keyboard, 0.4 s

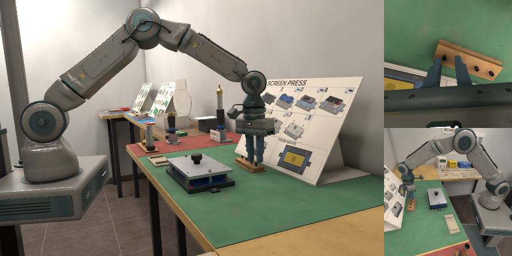R 177 244 906, 0 100 0, -67 0 74, 22. Base. Camera 283, -1 16 99, 100 6 0

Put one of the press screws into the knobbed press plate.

> f6
